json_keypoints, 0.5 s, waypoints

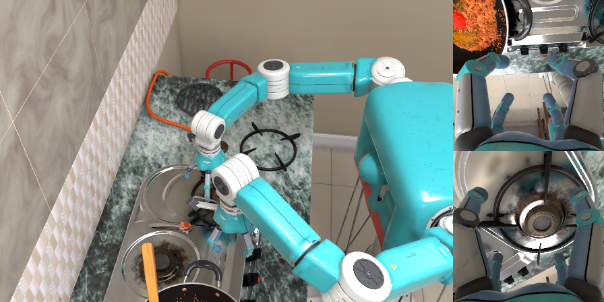R 547 -119 158, -1 -1 -100, -98 19 1, 126, tips 0 -70 123, 69 0 123, 0 70 123, -69 0 124. L 504 208 341, 1 -1 -100, 51 -86 1, 69, tips 0 42 123, 41 0 123, 0 -41 123, -41 0 123. Base. Camera 549 844 1299, -3 -68 -73, -100 6 -1
{"right": {"points": [548.5, -118.6, 277.6, 619.2, -133.3, 157.1, 475.8, -105.3, 158.1], "thumb": [0.0, -69.6, 122.6], "index": [69.4, 0.0, 123.3], "middle": [0.0, 69.9, 123.2], "ring": [-68.9, 0.0, 123.6]}, "left": {"points": [503.3, 209.2, 460.9, 526.5, 169.2, 341.5, 481.3, 246.2, 340.3], "thumb": [0.0, 42.1, 122.7], "index": [40.7, 0.0, 122.9], "middle": [0.0, -40.7, 122.9], "ring": [-40.7, 0.0, 122.8]}, "base": [0.0, 0.0, 0.000]}

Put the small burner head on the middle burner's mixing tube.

{"right": {"points": [547.1, -119.1, 277.9, 618.2, -133.7, 157.7, 474.8, -105.8, 158.2], "index": [69.5, 0.0, 123.3], "middle": [0.0, 70.2, 123.2], "ring": [-69.3, 0.0, 123.5]}, "left": {"points": [503.6, 208.2, 461.5, 527.6, 167.1, 342.2, 481.1, 246.3, 340.9], "thumb": [0.0, 42.5, 122.6], "index": [42.5, 0.0, 122.8], "middle": [0.0, -42.5, 122.8], "ring": [-42.5, 0.0, 122.8]}, "base": [-28.7, 5.1, -0.069]}
